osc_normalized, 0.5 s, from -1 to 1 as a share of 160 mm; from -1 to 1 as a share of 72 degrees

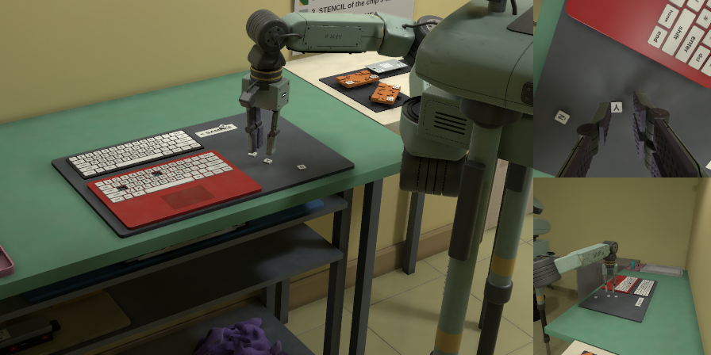R 609 -40 53, 1 0 -100, 100 4 1, 24. Base. Camera -258 1358 877, 46 -75 -48, -84 -54 3

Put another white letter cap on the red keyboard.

[-0.040, -0.043, -0.073, 0.001, -0.001, 0.022, 0.60, 0.000, 0.000, 0.000]
